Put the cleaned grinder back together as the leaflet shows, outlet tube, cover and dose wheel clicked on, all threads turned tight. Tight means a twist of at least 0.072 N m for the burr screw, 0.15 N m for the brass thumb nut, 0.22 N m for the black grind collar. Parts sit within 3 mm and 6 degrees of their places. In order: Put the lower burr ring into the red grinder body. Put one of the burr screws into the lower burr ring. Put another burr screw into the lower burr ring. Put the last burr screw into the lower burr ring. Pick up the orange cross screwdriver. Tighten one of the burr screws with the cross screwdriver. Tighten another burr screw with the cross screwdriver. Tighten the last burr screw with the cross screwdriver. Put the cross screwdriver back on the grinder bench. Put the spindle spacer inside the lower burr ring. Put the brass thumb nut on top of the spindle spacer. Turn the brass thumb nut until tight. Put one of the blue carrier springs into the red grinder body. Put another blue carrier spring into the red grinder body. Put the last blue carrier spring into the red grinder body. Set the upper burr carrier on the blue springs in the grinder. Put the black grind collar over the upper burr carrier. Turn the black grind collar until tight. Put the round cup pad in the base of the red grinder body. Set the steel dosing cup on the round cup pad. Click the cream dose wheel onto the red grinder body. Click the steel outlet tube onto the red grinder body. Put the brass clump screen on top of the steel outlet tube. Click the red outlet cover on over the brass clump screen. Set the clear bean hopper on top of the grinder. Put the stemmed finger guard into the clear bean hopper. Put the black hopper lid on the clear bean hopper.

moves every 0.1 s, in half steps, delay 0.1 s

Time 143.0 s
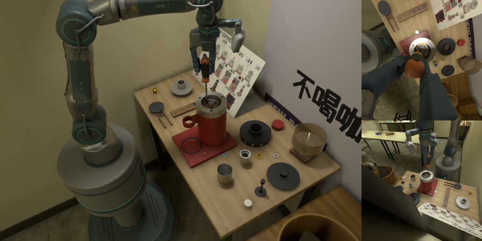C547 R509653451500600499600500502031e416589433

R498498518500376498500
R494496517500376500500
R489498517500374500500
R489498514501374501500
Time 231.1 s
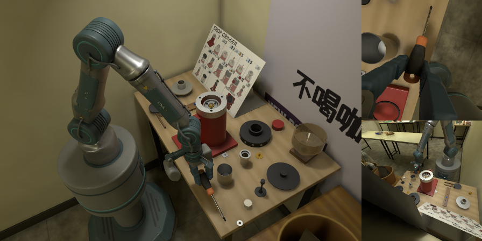C547 R494736388507599487411500454031e433596414

R492552516521500508500
R494536508514500507500
R496520504509500505500
hold
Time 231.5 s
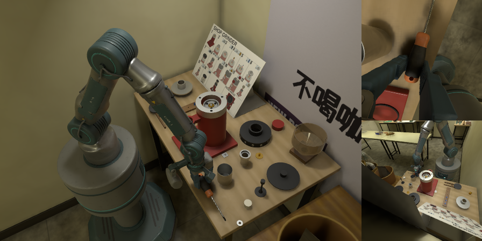C547 R492745390501600499411500454031e442601409

hold
hold
R499498502502502501514
hold
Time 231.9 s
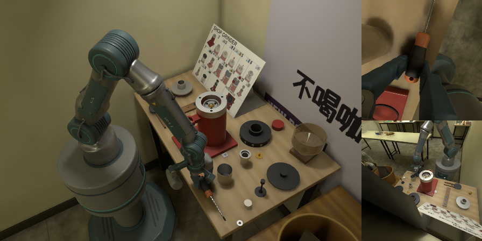C547 R492746390501600500411500454031e443602408

R497498501500500500500
hold
hold
hold
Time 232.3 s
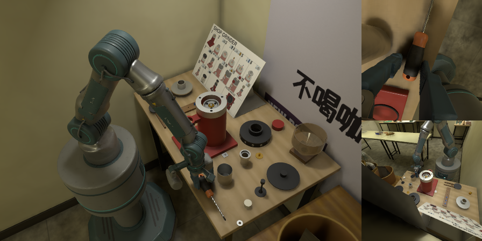C547 R492746390500600500411500454045e443602408

R496488500
R493476496
R492452494500506500500
R493438487498516499500
R489448468495544497500
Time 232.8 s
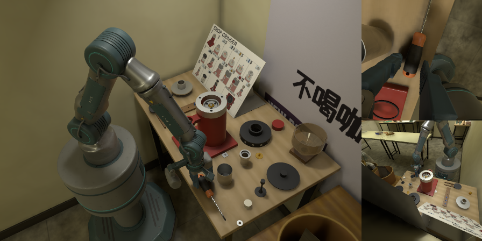C547 R491742390500600500410500456045e439600409

R483472449489574495500
R487490440486592497500
R492494444484596497497
R499496448484596502500
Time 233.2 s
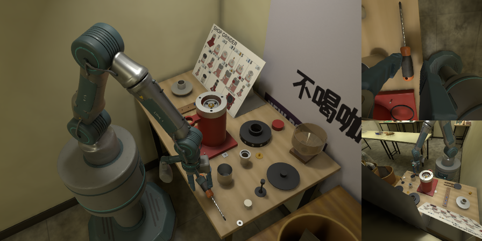C547 R489735381501600494400501497045e433597409

R503496453484598502500
R508498455484602507495
R512500458485608510496
R519502462487612513500
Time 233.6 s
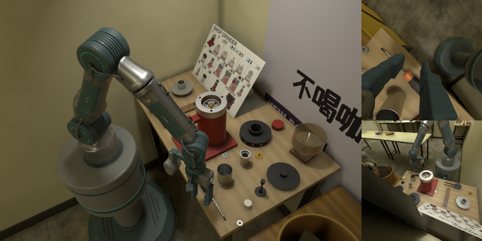C547 R490735370489598485427503568038e440602405

R523502467488614514500
R526502474490616517500
R528502478494616519496
R530504483498614518500
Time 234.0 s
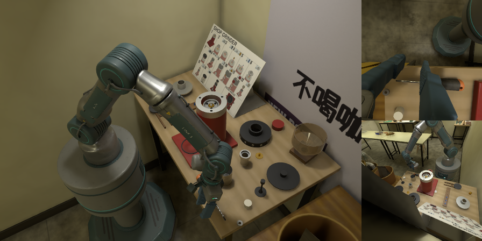C547 R495735364472596492487505599038e450609399

R533504487502614518500
R536506489507614517500
R541506491510614515495
R543506492512614511500
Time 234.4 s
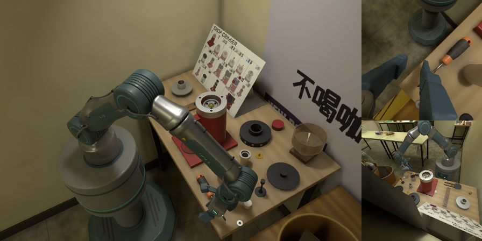C547 R503737361464590524569508572030e459626384

R546504493514614508500
R551506492517616506500
R555508490518616503500
R559508486518614497500
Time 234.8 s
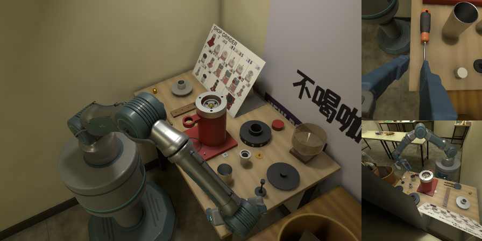C547 R513738359490584553599511503029e456632373

R560506483517612493500
R560508479514608493500
R560508476511600491500
R550510475508580491500
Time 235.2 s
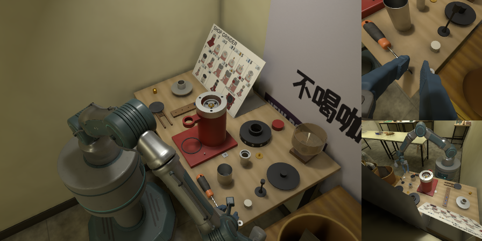C547 R524740356528578555581512442029e451629370

R537508476503558492500
R520506482500534496500
R509502491499518497500
hold
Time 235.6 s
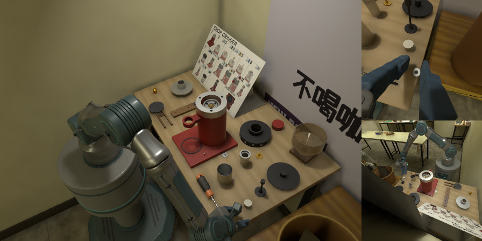C547 R533742352553574541549512414029e449627371

hold
R499496502
hold
hold
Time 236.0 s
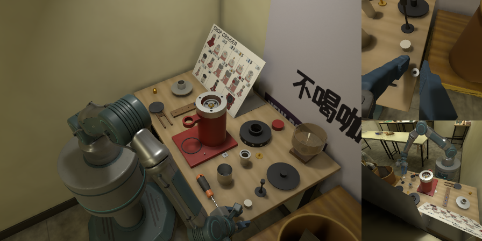C547 R533742351555574539547512412029e449626371

hold
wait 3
R498504499501502498500
R498510499
R498516499
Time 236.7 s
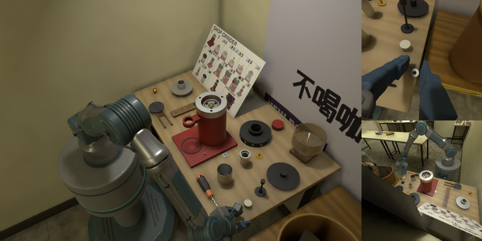C547 R533743351555574539546512412029e449627371

R497514501
R497512501
R497506503
hold
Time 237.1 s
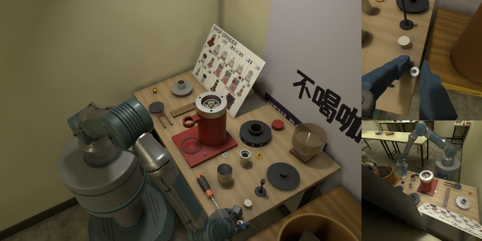C547 R533746351555573539546512412029e450629370

hold
R497500501500500500487
hold
hold
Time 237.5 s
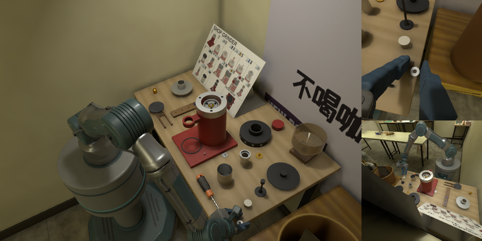C547 R533746351555573540546513412024e450629370

hold
hold
R499500502498500499494
hold
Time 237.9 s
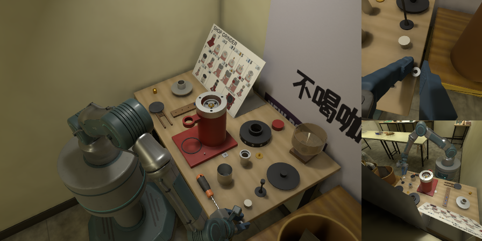C547 R533746351555573539546513412020e450629370

hold
R500494500
R499486502
R496470509500498500500
R493454523500496500500
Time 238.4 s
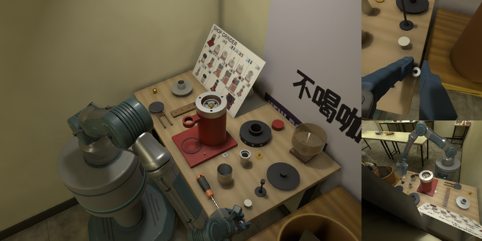C547 R533745351555574539546512412020e450628370

R487442557500492500500
R481434591500486500500
R478420612498480499500
R478408615498474499500
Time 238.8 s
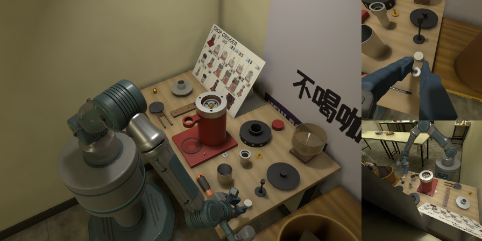C547 R530732367552574543553511416020e445615381

R477400616500470500500
R475400614500470500500
R476400613501468498500
R477400613501466498500
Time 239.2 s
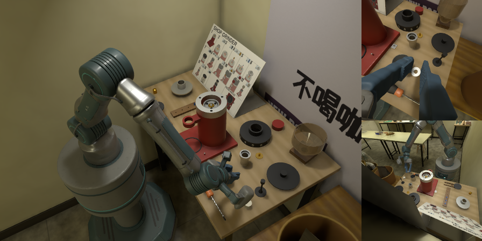C547 R526713389544574551569509428020e437603396

R477400614501464498500
R474404616500464500500
R474408619501466499500
R475412623502466499500
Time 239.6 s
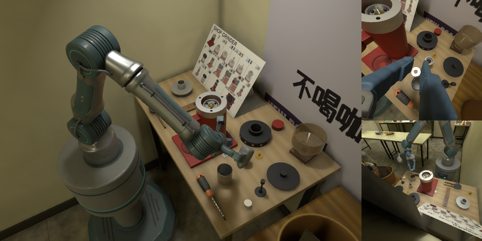C547 R521694412531574559584508446020e429595409

R473422628502468499500
R473434633501470497500
R472464634501474497500
R474492628502478499500
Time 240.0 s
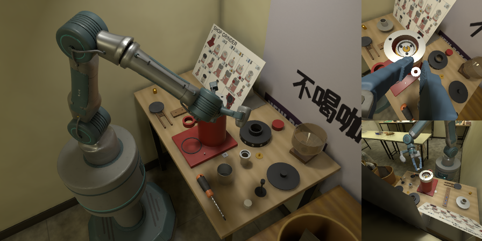C547 R515682438520575564593507463020e421591419

R478520599502484499500
R486532567502488499500
R491528536
R494518517
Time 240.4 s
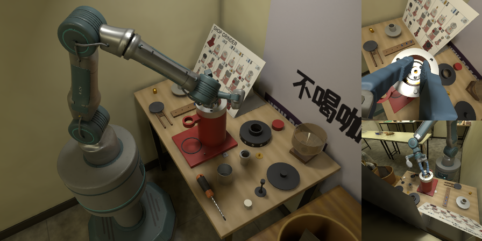C547 R513687453514574566596507472020e423591422

hold
hold
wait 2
R499498503
hold
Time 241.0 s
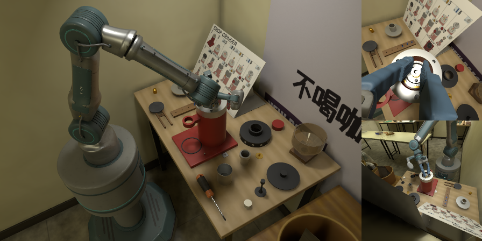C547 R512688453514574566596507472020e423591423

hold
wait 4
R498500501
R501502502
R501504502
